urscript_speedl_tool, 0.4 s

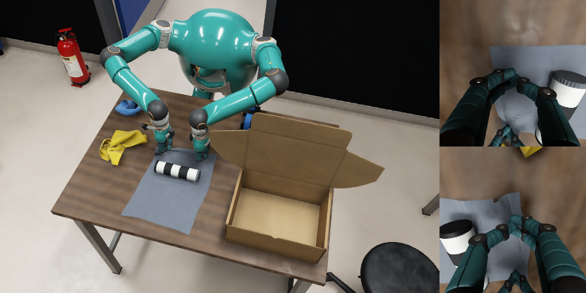R -210 1156 850, 0 100 3, 24 -3 97, 0, tips 0 -2 142, 12 4 145, -12 3 146. L -61 1157 809, 2 100 3, -25 3 -97, 0, tips 0 3 144, 12 -3 145, -12 -3 146. Base. Camera 1184, 1 80 60, 100 -1 0

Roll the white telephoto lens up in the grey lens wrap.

speedl(in_tool([0.000, 0.000, 0.000, 0.00, 0.00, 0.00]), a=5) # right
rq_move(255) # right
set_thumb([0.000, -0.003, -0.002]) # right
set_index([0.000, 0.000, 0.000]) # right
set_middle([0.000, 0.002, -0.001]) # right
speedl(in_tool([0.002, -0.003, 0.002, 0.00, 0.00, 0.00]), a=5) # left
rq_move(241) # left
set_thumb([0.000, 0.033, 0.002]) # left
set_index([0.000, -0.031, 0.004]) # left
set_middle([0.000, -0.032, 0.003]) # left
set_base([0.000, 0.000, 0.000])
